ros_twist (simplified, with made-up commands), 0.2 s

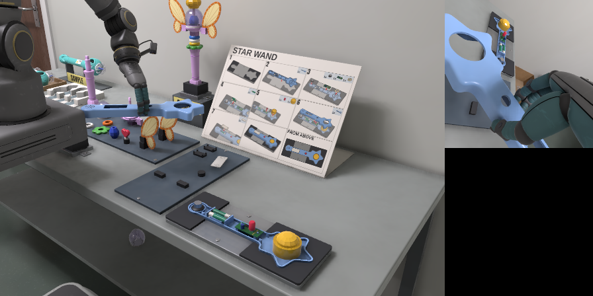R 281 -174 169, 1 1 -100, -50 -86 -1, 29, tips 24 18 104, 20 62 106, 6 58 104. Base. Camera -367 -949 527, 71 56 -43, 62 -78 0

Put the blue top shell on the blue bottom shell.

twist: {linear: {x: -0.119, y: -0.210, z: -0.002}, angular: {x: 0.01, y: 0.00, z: -1.05}}
gripper: {position: 0.014}
thumb: {thumb_x: 0.000, thumb_y: 0.000, thumb_z: 0.000}
index: {index_x: 0.000, index_y: 0.000, index_z: 0.000}
middle: {middle_x: 0.000, middle_y: 0.000, middle_z: 0.000}
cmd_vel: {linear: {x: 0.000, y: 0.000}, angular: {z: 0.00}}
